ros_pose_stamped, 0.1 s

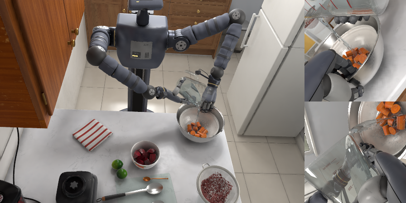R 384 256 242, -58 77 25, 38 53 -75, 96, tips 14 -7 123, 20 122 112, 3 113 122, -13 111 118, -28 111 98. L 382 361 84, 17 -7 -98, -91 37 -18, 11, tips 15 -34 124, 21 -59 125, 4 -60 125, -12 -59 122, -27 -57 109. Camera 1410 -29 1235, -68 7 -73, 2 100 8
right_pose: {position: {x: 0.3840, y: 0.2557, z: 0.2418}, orientation: {x: -0.483, y: -0.378, z: -0.012, w: 0.790}}
right_gripper: {position: 0.0960}
right_thumb: {thumb_x: 0.0141, thumb_y: -0.0074, thumb_z: 0.1235}
right_index: {index_x: 0.0203, index_y: 0.1220, index_z: 0.1121}
right_middle: {middle_x: 0.0030, middle_y: 0.1128, middle_z: 0.1218}
right_ring: {ring_x: -0.0126, ring_y: 0.1112, ring_z: 0.1181}
right_little: {little_x: -0.0281, little_y: 0.1108, little_z: 0.0977}
left_pose: {position: {x: 0.3824, y: 0.3614, z: 0.0845}, orientation: {x: -0.556, y: 0.826, z: -0.076, w: 0.050}}
left_gripper: {position: 0.0107}
left_thumb: {thumb_x: 0.0153, thumb_y: -0.0338, thumb_z: 0.1239}
left_index: {index_x: 0.0207, index_y: -0.0592, index_z: 0.1255}
left_middle: {middle_x: 0.0041, middle_y: -0.0598, middle_z: 0.1249}
left_ring: {ring_x: -0.0120, ring_y: -0.0592, ring_z: 0.1215}
left_little: {little_x: -0.0273, little_y: -0.0571, little_z: 0.1093}

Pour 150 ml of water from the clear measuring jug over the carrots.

right_pose: {position: {x: 0.3843, y: 0.2558, z: 0.2429}, orientation: {x: -0.485, y: -0.376, z: -0.010, w: 0.790}}
right_gripper: {position: 0.0952}
right_thumb: {thumb_x: 0.0166, thumb_y: 0.0156, thumb_z: 0.1264}
right_index: {index_x: 0.0207, index_y: 0.1131, index_z: 0.1163}
right_middle: {middle_x: 0.0038, middle_y: 0.0979, middle_z: 0.1246}
right_ring: {ring_x: -0.0126, ring_y: 0.1110, ring_z: 0.1182}
right_little: {little_x: -0.0281, little_y: 0.1108, little_z: 0.0976}
left_pose: {position: {x: 0.3817, y: 0.3612, z: 0.0847}, orientation: {x: -0.556, y: 0.826, z: -0.075, w: 0.047}}
left_gripper: {position: 0.0000}
left_thumb: {thumb_x: 0.0165, thumb_y: -0.0445, thumb_z: 0.1211}
left_index: {index_x: 0.0204, index_y: -0.0523, index_z: 0.1234}
left_middle: {middle_x: 0.0044, middle_y: -0.0572, middle_z: 0.1240}
left_ring: {ring_x: -0.0119, ring_y: -0.0574, ring_z: 0.1208}
left_little: {little_x: -0.0274, little_y: -0.0564, little_z: 0.1092}
